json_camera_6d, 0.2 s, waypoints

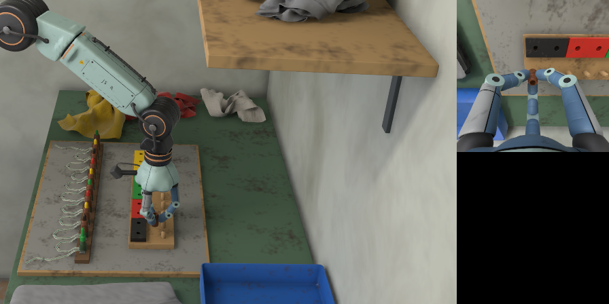R -166 146 1667, -9 86 49, 42 -42 81, 10, tips 0 -13 146, 11 7 146, -11 6 146. Base. Camera 1861, 8 -86 -50
{"arm": {"position": [-0.166, 0.146, 1.667], "rotation": [-0.903, -0.278, 0.327, 0.420, -0.418, 0.806], "gripper": 0.010, "thumb": [0.000, -0.013, 0.146], "index": [0.011, 0.007, 0.146], "middle": [-0.011, 0.006, 0.146]}, "base": [0.000, 0.000, 0.000]}

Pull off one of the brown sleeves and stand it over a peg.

{"arm": {"position": [-0.149, 0.152, 1.678], "rotation": [-0.908, -0.263, 0.325, 0.412, -0.423, 0.807], "gripper": 0.011, "thumb": [0.000, 0.008, 0.133], "index": [-0.015, -0.010, 0.125], "middle": [0.015, -0.009, 0.126]}, "base": [0.000, 0.000, 0.000]}
